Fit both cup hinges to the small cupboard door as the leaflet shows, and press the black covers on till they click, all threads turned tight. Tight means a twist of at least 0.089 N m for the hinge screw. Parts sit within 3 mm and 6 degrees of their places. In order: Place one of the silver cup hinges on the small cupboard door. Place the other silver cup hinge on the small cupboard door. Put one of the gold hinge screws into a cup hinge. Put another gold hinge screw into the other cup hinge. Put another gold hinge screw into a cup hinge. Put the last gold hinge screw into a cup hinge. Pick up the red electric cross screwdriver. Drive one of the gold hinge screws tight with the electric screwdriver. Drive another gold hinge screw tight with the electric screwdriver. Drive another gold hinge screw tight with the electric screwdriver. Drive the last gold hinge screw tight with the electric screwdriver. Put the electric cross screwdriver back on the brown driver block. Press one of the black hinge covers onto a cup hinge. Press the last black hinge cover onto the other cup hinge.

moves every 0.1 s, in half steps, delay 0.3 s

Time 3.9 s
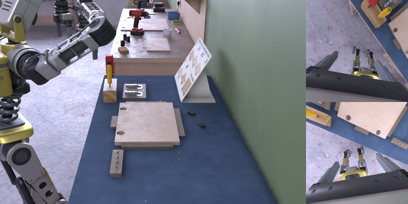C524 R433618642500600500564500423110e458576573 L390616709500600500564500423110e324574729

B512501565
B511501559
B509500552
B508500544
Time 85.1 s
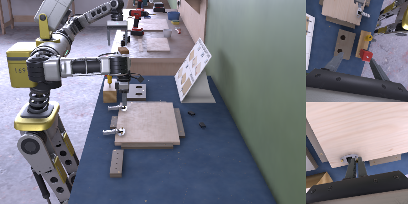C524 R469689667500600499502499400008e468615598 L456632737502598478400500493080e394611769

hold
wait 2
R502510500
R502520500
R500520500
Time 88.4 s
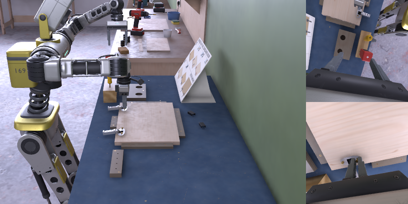C524 R469693667500600500502500400008e468617598 L456632737502598478400500493080e394611769

R500506500
hold
hold
R500504500500500500510 L498504500500486500500
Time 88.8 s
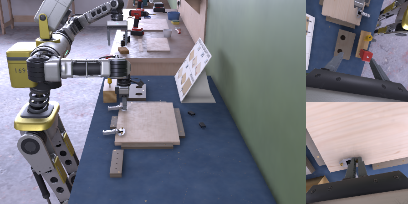C524 R470695667500600500502500400008e468619598 L456631737502598478400500493080e394611769

R500504500500500500508 L494508499500470500500
L490508499500464500500
R500496500 L488508499500462500500
R500480500 L490508499500462500500
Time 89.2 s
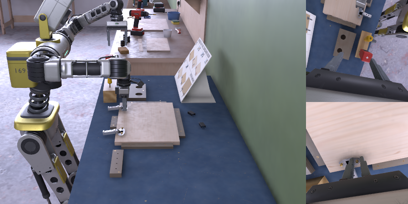C524 R470696667500600500502500400018e468619598 L456632737503598478401500486080e393611769

R500464498 L490508499500462500500
R498460482e504468480 L490510499500462500500e488508499
R501464464500500500503 L488510501500462500500e482514500
R501474444 L488508499500462500500e484516497
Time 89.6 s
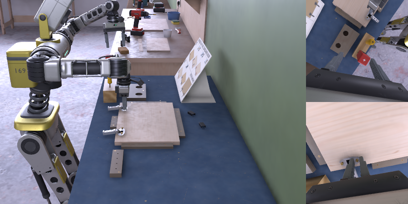C524 R469693667500600500502500400016e468618598 L454634737510598480409500459080e388614769

R499484426500500500506 L490508499500462500500e484516497
R498486408 L490508499500462500500e484512497
R497486396 L490508499500462500500e486512497
R498488392 L488510499500462500500
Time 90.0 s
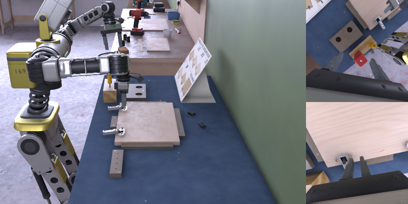C524 R469686658500600500502500400022e469612590 L451636737515598484425500434080e384617769

R498488392498498502506 L488510501500462502500
R498486392 L488508501500462502500
R496488390 L490508501500462500500
R498488390e449486398 L488508501500462500500
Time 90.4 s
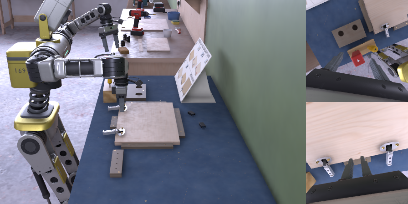C524 R469683632500600500503500400028e466607563 L448638737519598489450500413080e380620768

R498486392498500500505e441488405 L488510499500462500500
R498486392e432492408 L488510499500462500500
R496488392500498500503 L488508501500462500500
R496488392 L488508501500464500500
